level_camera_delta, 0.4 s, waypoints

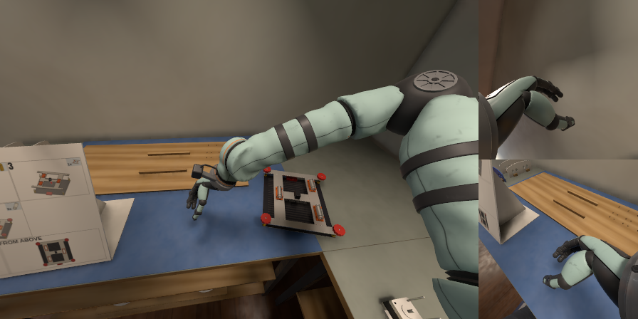R -101 377 222, -37 74 -56, -42 40 81, 38, tips 12 14 104, 20 64 106, 6 64 105. L -476 31 284, -38 57 73, 27 82 -51, 43, tips 13 -11 104, 20 -67 106, 5 -67 105. Base. Head -12 30. Camera 483, 3 66 75, 100 -4 0

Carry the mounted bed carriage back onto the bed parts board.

R342500480481545515499t500500500i500500500 L500500500500500500499t500500500 B500500500
